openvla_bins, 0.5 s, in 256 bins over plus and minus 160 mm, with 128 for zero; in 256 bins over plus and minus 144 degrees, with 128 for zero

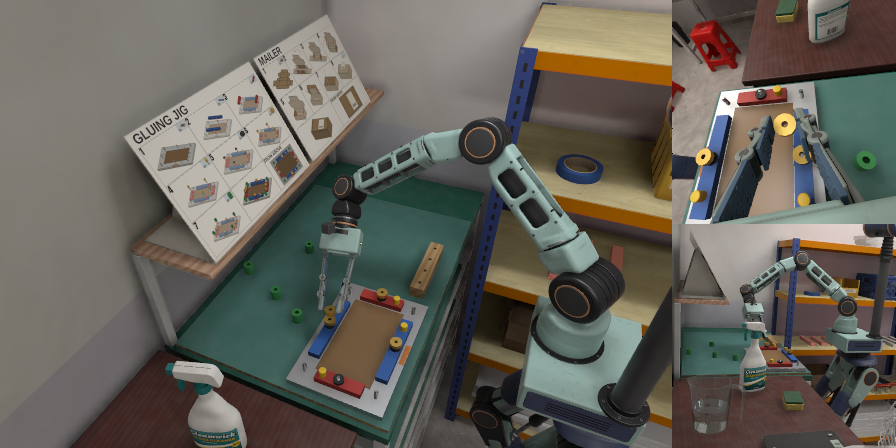R -12 188 1162, -17 97 -17, -97 -13 20, 29. Base. Camera 1010, -3 -79 -62

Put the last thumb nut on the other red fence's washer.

134 175 75 133 107 112 0 128 128 128
